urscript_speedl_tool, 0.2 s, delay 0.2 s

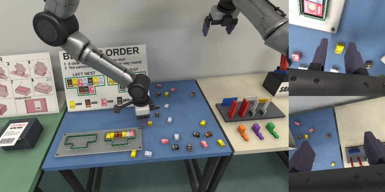R 301 252 742, -2 93 37, 100 0 6, 94. L -38 526 491, 0 100 0, -11 0 99, 35. Base. Camera 576, -4 63 78, 100 6 0

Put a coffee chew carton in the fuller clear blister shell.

speedl(in_tool([0.000, 0.000, 0.000, 0.00, 0.00, 0.00]), a=5) # right
rq_move(0) # right
speedl(in_tool([-0.119, 0.091, 0.030, 0.00, 0.00, -0.15]), a=5) # left
rq_move(161) # left
set_base([0.000, 0.000, 0.00])
